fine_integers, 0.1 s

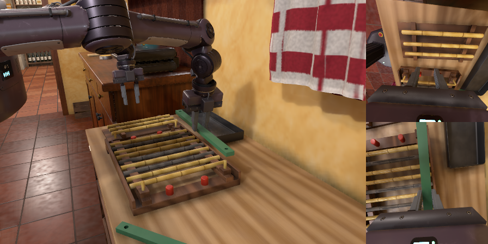R 618 29 117, -3 24 -97, 99 12 0, 23. L 428 305 142, 3 -19 -98, 98 17 0, 36. Base. Camera 385 -742 430, 21 91 -35, 97 -24 -3
61765,2871,11748,-19514,-22123,-2418,2301,42772,30505,14187,19204,22886,-1853,3600,0,0,0

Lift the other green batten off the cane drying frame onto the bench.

63085,-1180,13534,-21259,-20750,-2491,0,42777,30442,14208,19207,22892,-1842,3600,-3,-3,1
